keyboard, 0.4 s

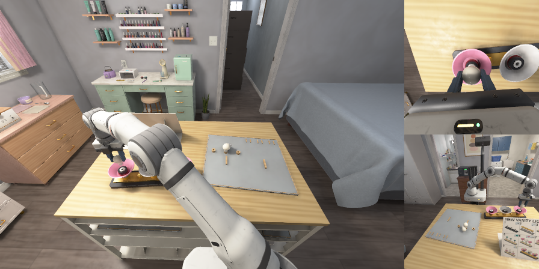R -396 534 476, 0 100 0, 100 0 6, 40. Base. Camera 1514, 0 63 78, 100 0 0

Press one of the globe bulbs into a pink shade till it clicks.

> d1 f23 s7 x8
